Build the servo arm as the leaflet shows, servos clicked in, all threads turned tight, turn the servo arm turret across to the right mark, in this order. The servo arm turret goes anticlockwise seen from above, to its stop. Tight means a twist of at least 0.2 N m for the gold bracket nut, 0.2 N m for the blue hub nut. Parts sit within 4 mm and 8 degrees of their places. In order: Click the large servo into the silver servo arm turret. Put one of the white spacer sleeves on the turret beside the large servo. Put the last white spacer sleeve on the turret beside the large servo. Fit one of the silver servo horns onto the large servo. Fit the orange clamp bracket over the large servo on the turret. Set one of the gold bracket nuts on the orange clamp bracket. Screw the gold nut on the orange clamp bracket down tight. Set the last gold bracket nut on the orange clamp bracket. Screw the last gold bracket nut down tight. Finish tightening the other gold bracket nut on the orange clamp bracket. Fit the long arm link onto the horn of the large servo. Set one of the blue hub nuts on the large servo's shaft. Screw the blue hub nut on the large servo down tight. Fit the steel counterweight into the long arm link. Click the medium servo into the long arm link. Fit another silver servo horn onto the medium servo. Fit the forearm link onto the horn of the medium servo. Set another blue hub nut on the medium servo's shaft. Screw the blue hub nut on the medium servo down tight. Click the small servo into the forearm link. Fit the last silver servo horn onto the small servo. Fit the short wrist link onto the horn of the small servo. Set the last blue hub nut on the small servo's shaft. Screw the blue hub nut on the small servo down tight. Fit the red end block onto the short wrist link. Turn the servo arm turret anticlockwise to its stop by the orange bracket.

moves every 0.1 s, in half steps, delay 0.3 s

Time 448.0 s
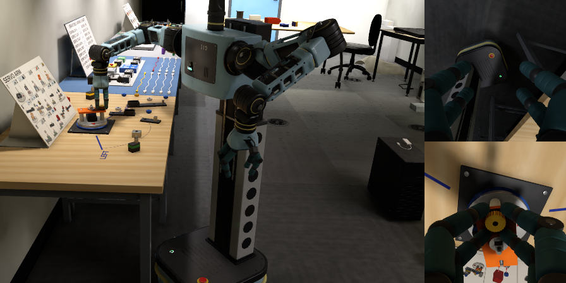C522 R390643699500600500526500404011t519486631i519514631m481514631r481486631e434573760 L526633534495598517404500472054t519535631i519465631m481465631r481535631e583542563

R501498503500350500500
R502500501500350500500
R502500501500350500500
R502500501499350502500e501502498
R502498501499348502500
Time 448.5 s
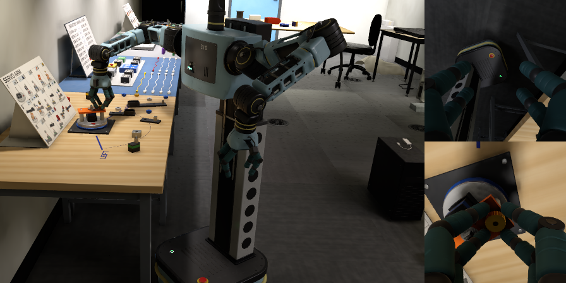C522 R390643699500600500599500486012t519486631i519514631m481514631r481486631e433573760 L526633534495598517404500472054t519535631i519465631m481465631r481535631e583542563

R502498501499348502500
R502498501500350500500
R501500503500350500500
R501500503500350500500e503504499
R501500503499350502500
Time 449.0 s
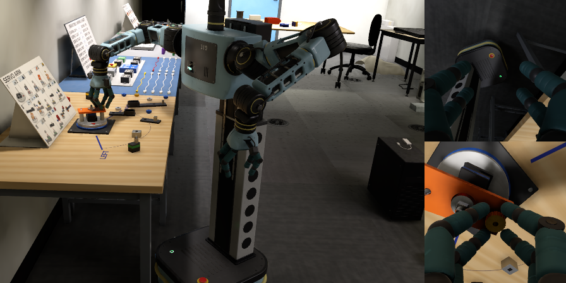C522 R390643699500600500569500573012t519486631i519514631m481514631r481486631e433572760 L526633534495598517404500472054t519535631i519465631m481465631r481535631e583542563

R502500501499350502500
R502500501499350502500
R502498501500348500500
R502498501500348500500
R502498501500350500500e501502498
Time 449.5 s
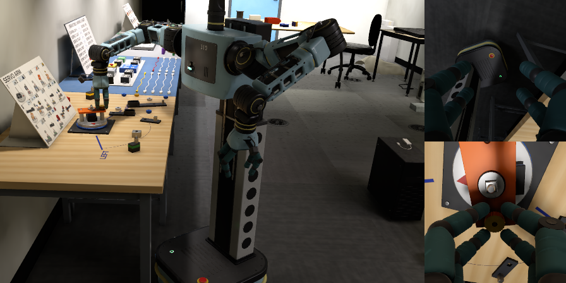C522 R390643699500600500460500592012t519486631i519514631m481514631r481486631e433572760 L526633534495598517404500472054t519535631i519465631m481465631r481535631e583542563

R502500501500350500500
R500500500500354500500
R502500501500368500500
R502500501500390500500
R502498501500428500500
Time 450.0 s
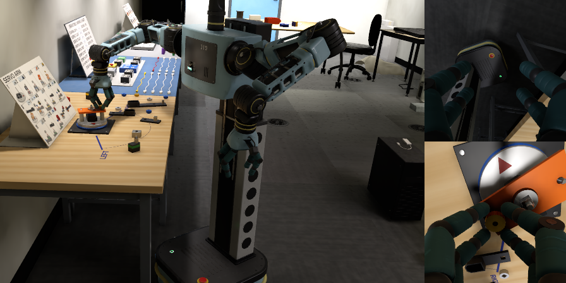C522 R390643699500600500400500509012t519486631i519514631m481514631r481486631e433572760 L526633534495598517404500472054t519535631i519465631m481465631r481535631e583542563

hold
hold
hold
hold
hold
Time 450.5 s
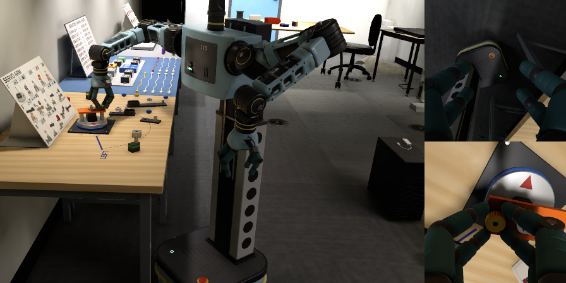C522 R390643699500600500418500443012t519486631i519514631m481514631r481486631e433571760 L526633534495598517404500472054t519535631i519465631m481465631r481535631e583542563

R499500502t500505500i500495500m500495500r500506500
hold
Rt500505500i500495500m500495500r500506500
Rt500505500i500495500m500495500r500506500
Rt500505500i500495500m500495500
Rt500501499i500498499m500499499r500502499
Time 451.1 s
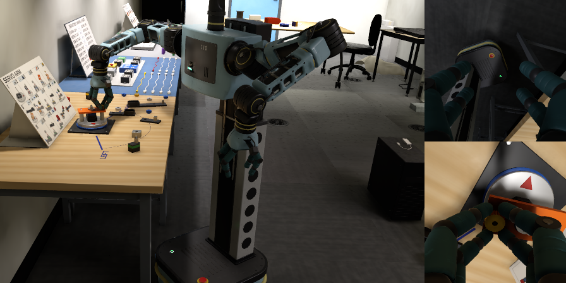C522 R390643699500600500419500442004t519490631i519510631m481510631r481491631e433571760 L526633534495598517404500472054t519535631i519465631m481465631r481535631e583542563

Rt500510495i500485493m500486493r500515492
Rt500515493i500479489m500479489r500522488
R499500502500514500500
R499500502499542502500t500515492i500477486m500477487r500524486
R501500503499578502500t500517490i500473483m500474484r500527483e504506500
R502498501499612502500t499519489i500472481m500472482r500529481
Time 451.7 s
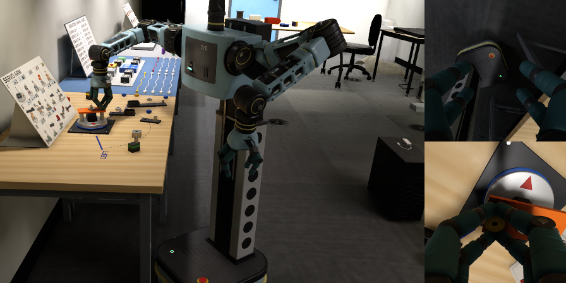C522 R390643699500600500418500442000t519495631i519506631m481506630r481495631e433571760 L526633534495598517404500472054t519535631i519465631m481465631r481535631e583542563

R501498503500634500500t499519488i500471479m500469478r500532477
R501500503500644500500t499522486i500468476m500466475r500534474
R501500503500648500500t500524484i500465472m500463471r500537470e501504498
R502500501500650500500
R502498501499650502500i500464471m500465472
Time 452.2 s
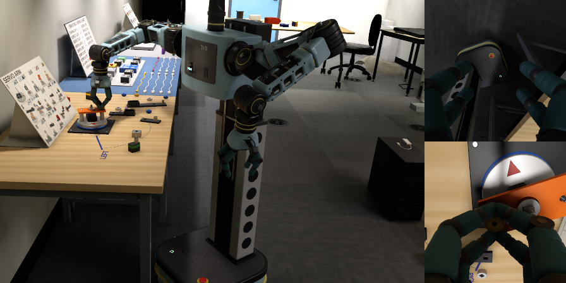C522 R390643699500600500400500503000t519496630i519504630m481506630r481496631e433572760 L526633534495598517404500472054t519535631i519465631m481465631r481535631e583542563

R500498500499650502500
R500500500499650502500
R500500500498652499500e500504500 Le501500498
R501500498498652499500
R499498497500652500500t499525483m500464471
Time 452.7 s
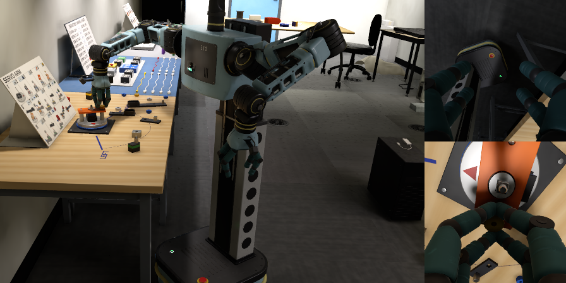C522 R390643700500600500444500583000t519496630i519505631m481504630r481497631e433572760 L526633534495598517404500472054t519535631i519465631m481465631r481535631e583542563

R500500500500650500500
R500500500500650500500e501504498
R499500502499650502500
R499500502500650500500
R499500502500650500500t500523485
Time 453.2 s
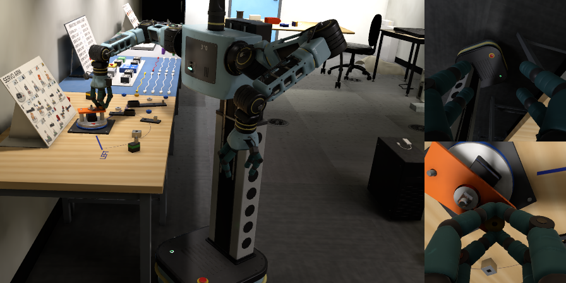C522 R390643699500600500555500584000t519497630i519504630m481505630r481498630e433572760 L526633534495598517404500472054t519535631i519465631m481465631r481535631e584542563

R499500502500650500500e502502501
R499500502500652500500
R502500501500652500500
R502500501498652499500i500463469
R502498501498650499500i500464470e504502502
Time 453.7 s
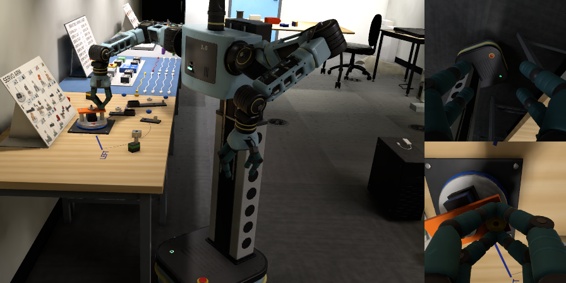C522 R390643699500600500600500493000t519497629i519505631m481505631r481499630e433572760 L526633534495598517404500472054t519535631i519465631m481465631r481535631e584542563

R502498501500650500500t499521486
R500498500500650500500r500534471
R500500500500640500500m500463470e502504501
R500500500499622502500i500462469r500532473
R500500500499590502500m500462469
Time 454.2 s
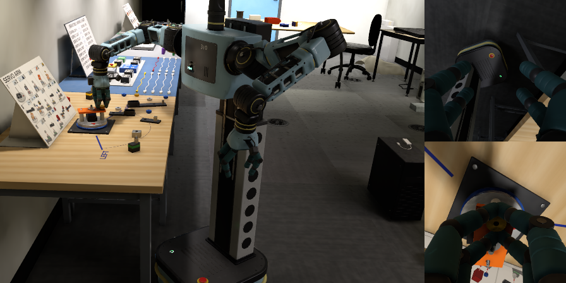C522 R390643699500600500542500409000t519499628i519506632m481506631r481500629e434573760 L526633534495598517404500472054t519535631i519465631m481465631r481535631e584542563

R500500500500554500500i500461468
Rt499519487
hold
hold
R501500503m500460468
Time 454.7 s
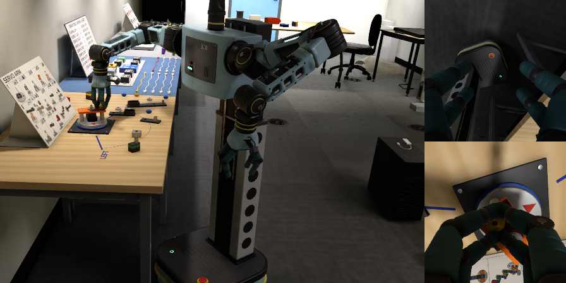C522 R390643699500600500474500403000t519501627i519506632m481508632r481500629e433573760 L526633534495598517404500472054t519535631i519465631m481465631r481535631e584542563

Rt499518488i500462469m500460469
Rt499509494i500472480m500471480r500521484
R501496503t499489502i500496494m500495494r500496498
R501484503t499476504i500515498m500514499r500477502
R501474503t499475505i500517500m500517500r500476503
R501476503i500516501r500481502
R502486501500494500500
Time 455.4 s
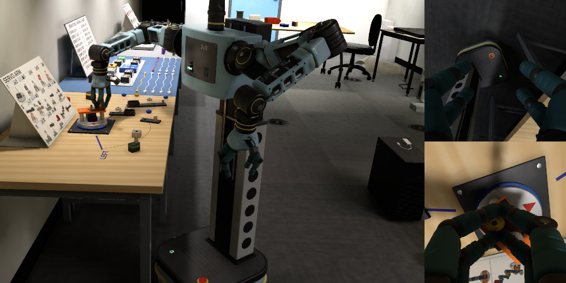C522 R390643699500600501473500404000t519497627i519509631m481509631r481497628e433573760 L526633534495598517404500472054t519535631i519465631m481465631r481535631e584542563

R502496501500472500500t500498500
R502500501500442500500i500501500
R502502501500406500500
R502500501500378500500e504504502
R502500501500360500500
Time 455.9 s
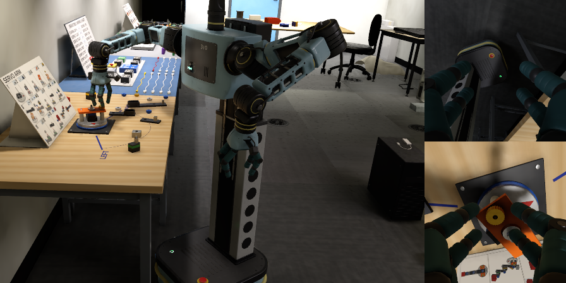C522 R390639699500600500480500402035t518475631i519525631m481525631r481475631e434573761 L526633534495598517404500472054t519535631i519465631m481465631r481535631e584542563

R500500500500352500500
R500500500500350500500
R502500501500350500500
R502500501500352500500e504502502
R502498501500352500500
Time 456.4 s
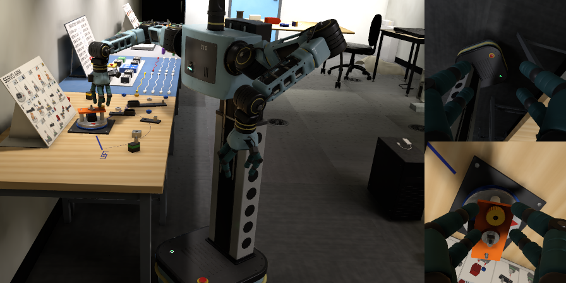C522 R390640699500600500563500423035t518475631i519526631m481526631r481475631e434573761 L526633534495598517404500472054t519535631i519465631m481465631r481535631e584542563

R502498501502350501500
R502500501502350501500
R502500501500350500500
R502498501500350500500e503504499
R501498503500350500500
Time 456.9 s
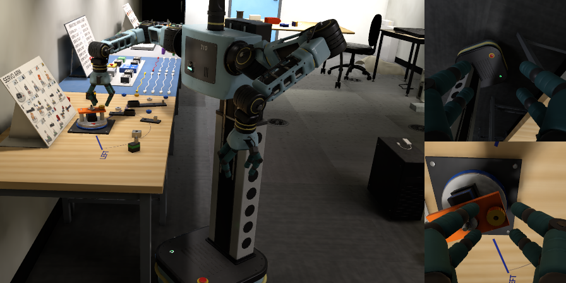C522 R390640699500600500600500506035t518475631i519526631m481526631r481475631e434573761 L526633534495598517404500472054t519535631i519465631m481465631r481535631e584542563

R501498503499350502500
R501500503500352500500
R502500501500352500500
R500500500500352500500
R502500501500350500500e501502498
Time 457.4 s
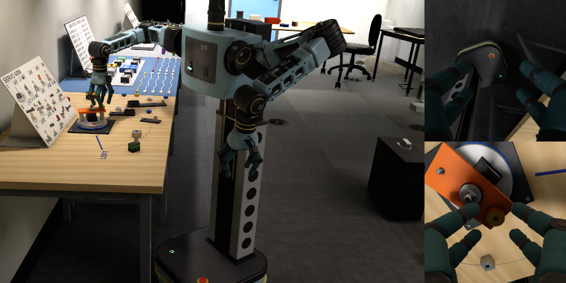C522 R390640699500600500533500594035t518475631i519526631m481526631r481475631e434573761 L526633534495598517404500472054t519535631i519465631m481465631r481535631e584542563

R502498501500350500500
R502498501500354500500
R502500505503370499500
R503500511504392497500
R505498516508430498500
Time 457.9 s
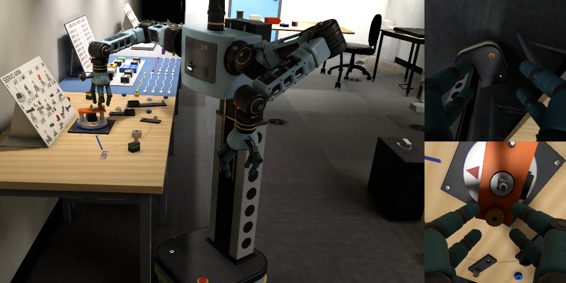C522 R390640699500600500435500576035t518475631i519526631m481526631r481475631e434572761 L526633534495598517404500472054t519535631i519465631m481465631r481535631e584542563

R506498522509464496500
R507496520511486497500
R506498519509496496500
R505508512
R503520506
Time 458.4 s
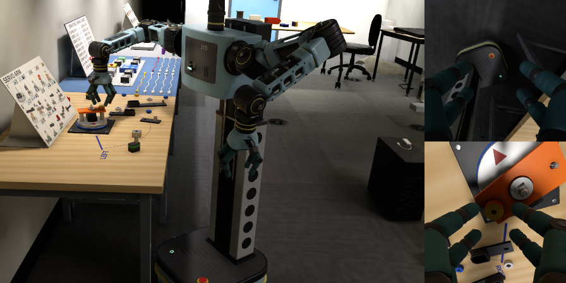C522 R390639702501600504403500526035t518475631i519526631m481526631r481475631e434572761 L526633534495598517404500472054t519535631i519465631m481465631r481535631e584542563

R503522504
R501518503502500501500
hold
hold
hold
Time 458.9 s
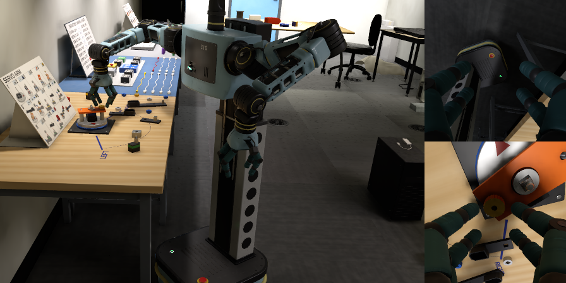C522 R391642704502600508403500525035t518475631i519526631m481526631r481475631e433571760 L526633534495598517404500472054t519535631i519465631m481465631r481535631e584542563

hold
Rt500505500i500495500m500494500r500505500
R503500499
Rt500506500i500495500m500494500
Rt500506500i500495500m500494500r500504500
Rt500503500i500495500m500494500r500504500
Rt500500499i500495500m500494500r500504500
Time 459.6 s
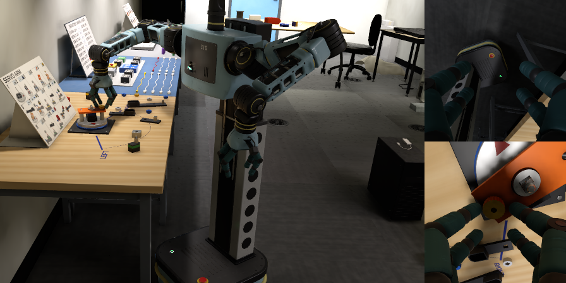C522 R391643704502600508403500525028t518478631i519522631m481522631r481478631e433571760 L526633534495598517404500472054t519535631i519465631m481465631r481535631e584542563

Ri500500499m500494499r500504500
Ri500500499m500495499r500504500
Rm500496500r500504500
Rt501500500r500504500
Rr500504500
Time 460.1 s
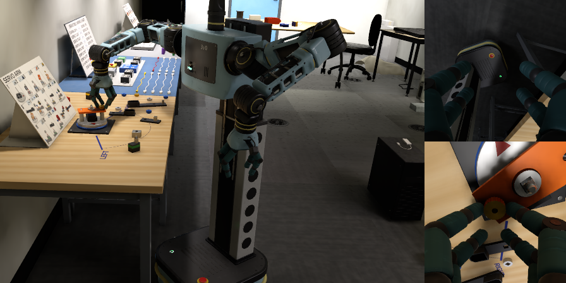C522 R391643704502600508403500525023t518480631i519519631m481514631r481483631e433571760 L526633534495598517404500472054t519535631i519465631m481465631r481535631e584542563

Rt500509497i500485495m500487493r500513494
Rt500520492i500470486m500473483r500526485
Rt499527486i500461476m500466474r500533475
R504498500500510500500m500470477r500530478e504508500
R507498499500530500500t500521491i500469483m500476484r500524485
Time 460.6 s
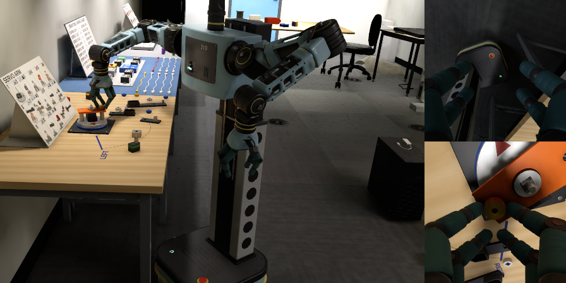C522 R391643704502600508403500525022t519481631i519518631m481507630r481491630e433571760 L526633534495598517404500472054t519535631i519465631m481465631r481535631e584542563

R510498499498554499500
R514498496497576501500t500523489i500465479m500473480r500527481
R513498493497590501500t500524488i500463477m500471478r500529479
R514498492500598500500t500525488m500470478r500530479
R512498491500594500500i500462476m500470477r500530478
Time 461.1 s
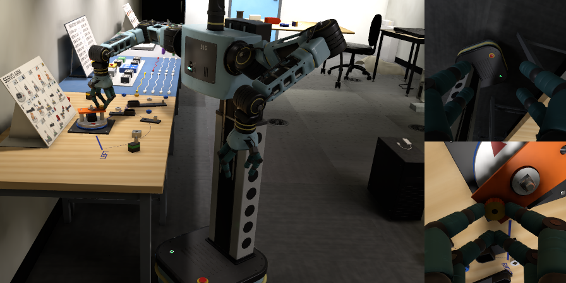C522 R392643703503600508407500538018t519483630i519517630m481504628r481494628e433572760 L525633534495598517404500472054t519535631i519465631m481465631r481535631e584542563

R510498490500584500500
R507498492498562499500
R505498496498536499500
hold
hold
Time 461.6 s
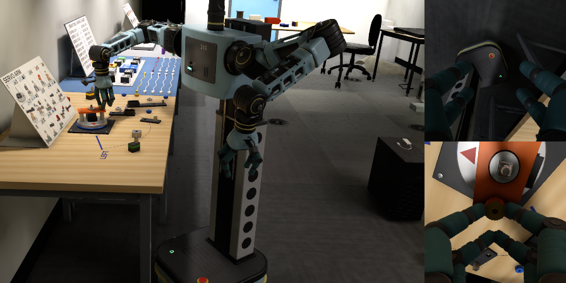C522 R394643702507600505448500585017t518483630i519517630m481503628r481494628e433572760 L525633534495598517404500472054t519535631i519465631m481465631r481535631e584542563

R504498502500502500500
hold
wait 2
R502498501i499462475
R503498499500510500500
R505498496500528500500
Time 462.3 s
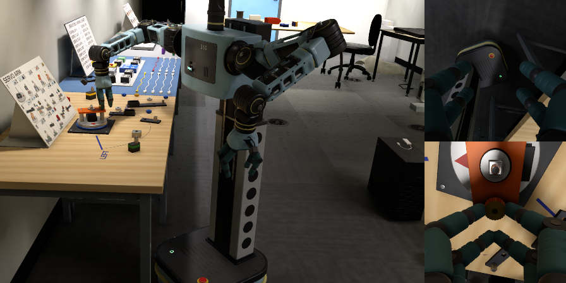C522 R394643701508600503462500592017t518483630i519517630m481503628r481494628e433572760 L525633534495598517404500472054t519535631i519465631m481465631r481535631e584542563

R504498493499552502500i499462475e503506499
R504498489499574502500i499462475e505508503
R502498488499588502500i498462475
R501498485498596499500i498462475
R500498487498592499500i498462475
R500498488500580500500i498462475
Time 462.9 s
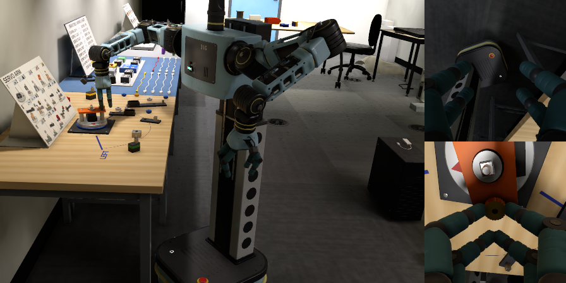C522 R394643700508600501484500599017t518483630i519517630m481503628r481494628e433572760 L525633534495598517404500472054t519535631i519465631m481465631r481535631e584542563

R498498492500560500500i498462475
Ri498462475
Rt502524488i498462475
R497498501i498462475
Ri498462475
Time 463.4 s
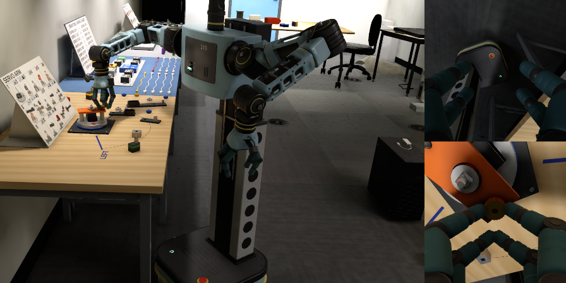C522 R394643697508600497542500591018t517483630i519517630m481503628r481494628e433572760 L525633534495598517404500472054t519535631i519465631m481465631r481535631e584542563

Ri498462475
R496498503499502502500i497462475
R492498502499514502500i497462475
R490498501499528502500i497462475
R487498500500546500500i497462475
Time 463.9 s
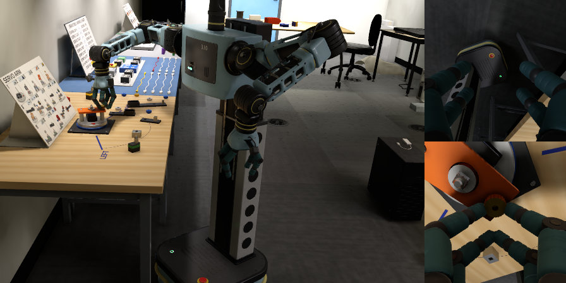C522 R395643697508600496548500588017t519484629i519517630m481503628r481494628e433572760 L526633534495598517404500472054t519535631i519465631m481465631r481535631e584542563

R487498500500560500500i497462475
R485498499501568503500i497462475
R485498499501572503500i497461474e504506500
R488498498499572502500i497461475
R488498498500572500500t501524489i497461474
